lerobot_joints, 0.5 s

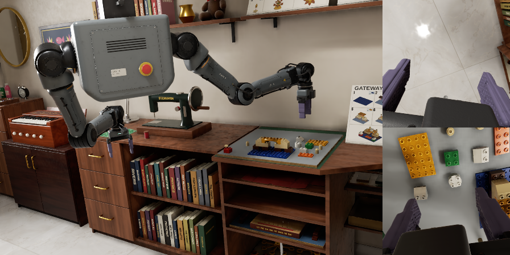R joints 3 42 79 62 18 -105 45, 88 -849 937, 0 1 -100, -58 82 1, 76. L joints 15 -9 -28 79 -7 -97 36, 463 -11 809, 0 0 -100, 0 -100 0, 94. Torso joints 477. Base. Camera -1371 257 1367, 91 -33 -25, -36 -93 -9
{"right_j1.pos": 2.9, "right_j2.pos": 42.1, "right_j3.pos": 79.1, "right_j4.pos": 61.7, "right_j5.pos": 17.9, "right_j6.pos": -104.8, "right_j7.pos": 45.3, "right_grip.pos": 81, "left_j1.pos": 15.2, "left_j2.pos": -9.4, "left_j3.pos": -28.4, "left_j4.pos": 79.1, "left_j5.pos": -6.7, "left_j6.pos": -96.8, "left_j7.pos": 36.4, "left_grip.pos": 100, "t1.pos": 476.5, "forward.pos": 0.0, "left.pos": 0.0, "turn_left.pos": 0.0}

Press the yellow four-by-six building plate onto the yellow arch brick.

{"right_j1.pos": 9.9, "right_j2.pos": 58.1, "right_j3.pos": 76.5, "right_j4.pos": 37.5, "right_j5.pos": 14.7, "right_j6.pos": -96.4, "right_j7.pos": 47.6, "right_grip.pos": 81, "left_j1.pos": 15.1, "left_j2.pos": -9.3, "left_j3.pos": -28.4, "left_j4.pos": 79.1, "left_j5.pos": -6.7, "left_j6.pos": -96.9, "left_j7.pos": 36.4, "left_grip.pos": 100, "t1.pos": 476.5, "forward.pos": 0.0, "left.pos": -0.1, "turn_left.pos": 0.0}
